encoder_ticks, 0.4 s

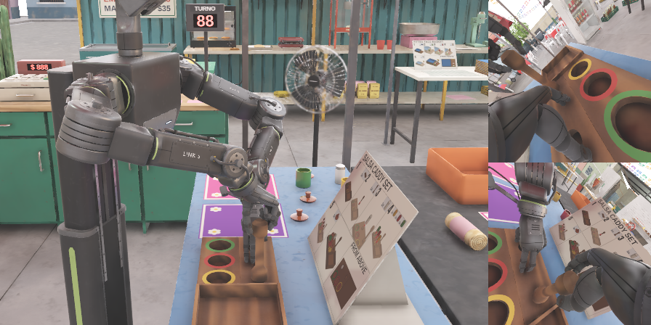R joints 96 63 -116 119 76 -35 8, 453 -176 164, -1 -2 -100, 61 79 -2, 39, tips 10 13 104, 20 65 105, 5 65 105, -8 34 51, -18 33 45. L joints 65 24 -104 104 44 -38 27, 394 -65 42, 1 -2 -100, -34 94 -3, 81, tips 13 8 103, 20 -89 104, 5 -90 105, -9 -34 55, -18 -33 50. Torso joints 818. Base. Camera 768 -1231 670, -30 90 -31, 95 31 0
3138,2764,732,3407,2918,1645,2143,39,10,13,104,20,65,105,5,65,105,-8,34,51,-18,33,45,2788,2322,870,3234,2545,1613,2354,81,13,8,103,20,-89,104,5,-90,105,-9,-34,55,-18,-33,50,818,0,0,2048

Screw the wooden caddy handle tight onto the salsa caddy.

3058,2656,848,3155,3464,1369,1184,39,12,13,104,20,65,105,6,65,105,-8,34,53,-18,33,46,2786,2312,862,3216,2556,1610,2350,81,15,7,102,20,-89,104,3,-87,107,-9,-34,54,-18,-33,49,817,0,0,2048
